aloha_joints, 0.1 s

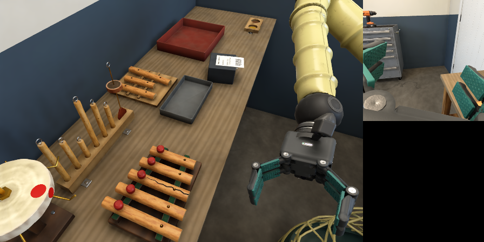R joints 119 47 73 140 -6 19 133, 529 113 241, 32 95 -7, 89 -32 -32, 112. Torso joints 403. Base. Camera 667 278 592, 14 -66 -73, -98 -21 0
[2.069, 0.815, 1.278, 2.444, -0.109, 0.329, 2.323, 1.00, 0.403, 0.000, 0.000, 0.000]

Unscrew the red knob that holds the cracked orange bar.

[2.068, 0.813, 1.278, 2.439, -0.106, 0.328, 2.325, 1.00, 0.403, 0.000, 0.000, 0.000]
